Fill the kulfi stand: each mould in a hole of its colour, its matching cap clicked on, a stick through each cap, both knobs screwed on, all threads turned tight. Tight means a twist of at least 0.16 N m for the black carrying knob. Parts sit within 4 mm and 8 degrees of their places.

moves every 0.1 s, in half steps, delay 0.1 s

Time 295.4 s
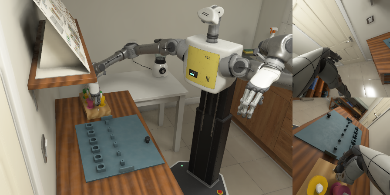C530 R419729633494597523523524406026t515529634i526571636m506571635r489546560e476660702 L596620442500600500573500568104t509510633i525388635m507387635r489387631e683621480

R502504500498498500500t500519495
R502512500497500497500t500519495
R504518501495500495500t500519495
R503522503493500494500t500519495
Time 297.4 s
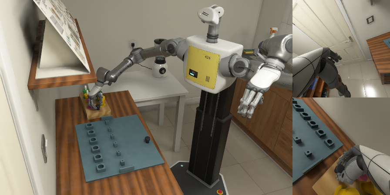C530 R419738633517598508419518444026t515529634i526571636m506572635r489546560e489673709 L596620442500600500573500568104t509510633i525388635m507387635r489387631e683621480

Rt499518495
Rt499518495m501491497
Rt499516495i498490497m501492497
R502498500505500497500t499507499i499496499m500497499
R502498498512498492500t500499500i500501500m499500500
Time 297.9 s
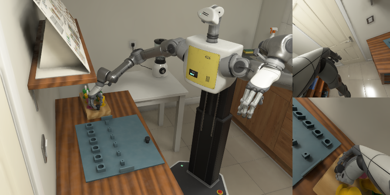C530 R419738633517598507417518448026t515529634i526571636m507572635r489546560e489674709 L596620442500600500573500568104t509510633i525388635m507387635r489387631e683621480

R502498498510482494500m499500500
R502496500505460497500m500501500
R506496501502430498500t500500499i500501500m500501500
R506498499500406500500t500498500i500502500m500503500
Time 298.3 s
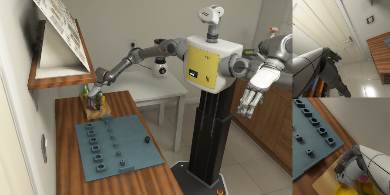C530 R419738633519597516426524437030t515527634i526573636m506573635r489546560e485670707 L595620442500600500573500568104t509510633i525388635m507387635r489387631e683621480

R506498499498394500500t499497500i500503500m500503500
R506496499498392500500m500503499e468486468
R506496501498390500500t500499500
R506498501500390498500i500501499m501500500r500498505
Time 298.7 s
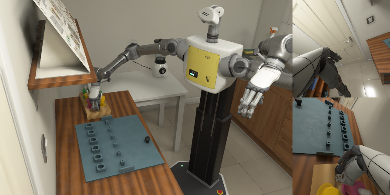C530 R419738633502597525489525404035t514525634i526576636m506577635r489546560e479663704 L596620442500600500573500568104t509510633i525388635m507387635r489387631e683621480

R506496501500390498500i499501499
R506496501500390498500i499500500r500499506
R505496503500390500500r500499506
R505496505500390500500r500499506
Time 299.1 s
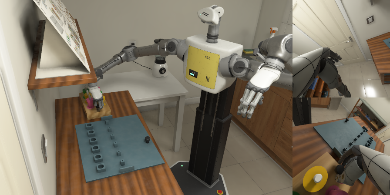C530 R419738633482597516570524433036t514525634i526577636m507577635r489544566e472664693 L595620442500600500573500568104t509510633i525388635m507387635r489387631e683621480

R503498505502390498500
R501498506504392499500i500498499m500499500r500500502
R501498504502410500500t501503500i500494499m500496500
R501498504502434500500t501507500i500494500m500492500
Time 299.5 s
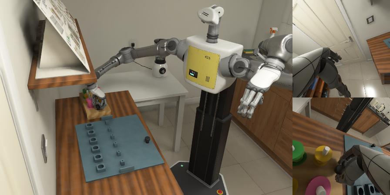C530 R419738633476597500597524496035t514525634i525576636m507577635r489543571e468664687 L596620442500600500573500568104t509510633i525388635m507387635r489387631e683621480

R502498502502462500500t501509500m500495500
Rt500499500i500501500m499500500
R502500500500516500500t500504499i500497499m499498499r500500499
R502500500500542500500t501511497i499494498m500494497r500500497
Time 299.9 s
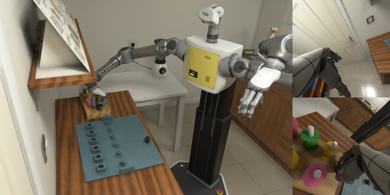C530 R419738633477597493593524527029t515528635i526573636m507573636r489543571e467663685 L596620442500600500573500568104t509510633i525388635m507387635r489387631e683621480

R502498498500570500500t501517496i499491498m500492497
R503498497500594500500t501516496r500500497
R500498498500606500500t501517496i499491498m500492498r500500497
R500498498500610500500t501517496r500500497e517498534
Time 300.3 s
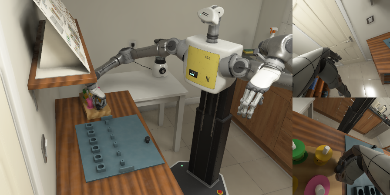C530 R419738633476597505595524480027t515528634i526571635m507571635r489544568e469665687 L595620442500600500573500568104t509510633i525388635m507387635r489387631e683621480

R498498498500610502500t501517496r500500497
R498498500498610502500t501517496r500501497
R498498502498610502500t501517496r500501497
R498500502498610502500t501517496r500501497
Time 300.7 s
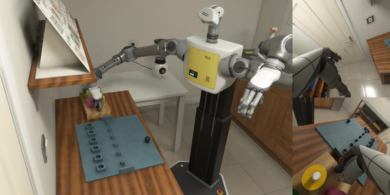C530 R419738633488597522550525417026t515528634i526571635m507571635r489544564e474664696 L596620442500600500573500568104t509510633i525388635m507387635r489387631e683621480

R497500503500610502500t501517495r500501498
R499498504500610502500t501517495r500501498
R499500504500610502500t501517495r500502499
R501500504500608502500t501516495
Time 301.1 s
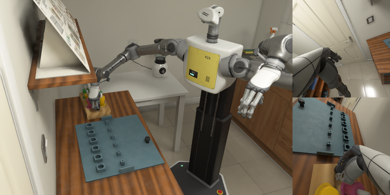C530 R419738633510597523464525410026t515529634i526571635m507572635r489546561e481664706 L596620442500600500573500568104t509510633i525388635m507387635r489387631e683621480

R501498504500590502500t501516495
R501500504500566502500t501514497i498492498m500493498
R503500503502538500500t500506499i499497499m500497499
R504498501502512500500t500500501i500501500m500501500
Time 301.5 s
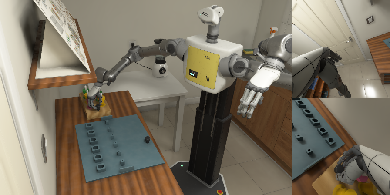C530 R418738633520597513419524446027t515529634i526571635m507572635r489547560e485670708 L596620442500600500573500568104t509510633i525388635m507387635r489387631e683621480

R504500501502484500500t500499500
R504500501500460500500i500501500m500501500
R506500499500430500500t500499499m500501500
R509498498500406500500t500498500i500502500m500502500e476468489
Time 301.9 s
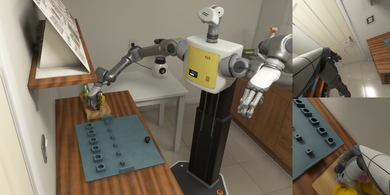C530 R419738633519597516426524438030t515527634i526573636m507573635r489547560e484668708 L596620442500600500573500568104t509510633i525388635m507387635r489387631e683621480

R506496499500394500500t499497500i500503500m500503500e470474477
R506498501500390500500
R506496501500390500500
R506496501500390498500r500498504
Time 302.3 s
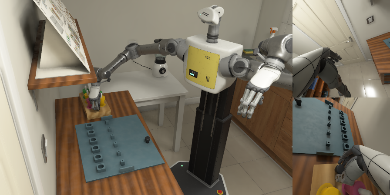C530 R419739633500597525499525403036t514525634i526577636m507577635r489547560e477662702 L596620442500600500573500568104t509510633i525388635m507387635r489387631e683621480

R506496501500390498500r500499506
R505498503500390498500r500499506
R505496505500390498500t500501500r500499506
R505496505502390498500i499500500
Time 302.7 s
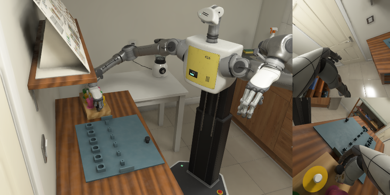C530 R419739633482597516570524433037t514524634i526577636m507577635r489545567e471663693 L595620442500600500573500568104t509510633i525388635m507387635r489387631e683621480

R503496507502390500500r500498504
R503498505502392500500t500501500i500498500m500499500r500499502
R503498505502410500500t501504500i500494500m500495500
R501498504504434501500t501505500
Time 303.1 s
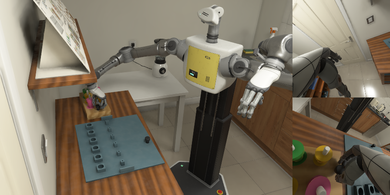C530 R419738633475597500597525496035t514525634i525577636m507577635r489543571e468663687 L596620442500600500573500568104t509510633i525388635m507387635r489387631e683621480

R501498504504462501500t500499500i500494500m500495500
Rt500499500i500499500m500495500
R502498502500516500500t500503499i500498499m500499499
R500498500500542500500t501511498i499495498m500497498r500500499
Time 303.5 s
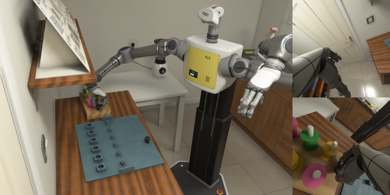C530 R420738633477597493593524527030t514525634i526572636m507571636r489543571e467663685 L596620442500600500573500568104t509510633i525388635m507387635r489387631e683621480

R500498498500570500500t501517497i499492498m500494497r500500497
R501498496500594500500t501516496i499492498m499492497
R501498496500606500500t501516496i499491498m499492497r500500497
R500498498500610500500t501517495i498490497m499491497r500500497e517498534
